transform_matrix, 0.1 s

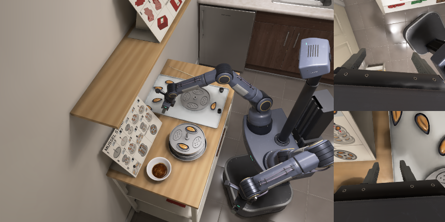R 641 -353 112, 28 -16 -95, -50 -87 0, 49. L 377 343 181, 6 -6 -100, -70 -71 0, 110. Base. Camera 664 682 1503, -2 -59 -81, -98 16 -10
right matrix: 0.818 -0.501 0.282 0.641 -0.474 -0.866 -0.161 -0.353 0.325 -0.002 -0.946 0.112; gripper: 0.049
left matrix: 0.711 -0.700 0.064 0.377 -0.698 -0.714 -0.061 0.343 0.089 -0.001 -0.996 0.181; gripper: 0.110
base: 0.000 0.000 0.000

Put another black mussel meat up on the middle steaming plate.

right matrix: 0.811 -0.486 0.327 0.643 -0.449 -0.874 -0.185 -0.407 0.376 0.003 -0.927 0.105
left matrix: 0.711 -0.700 0.064 0.377 -0.698 -0.714 -0.062 0.343 0.089 -0.001 -0.996 0.181
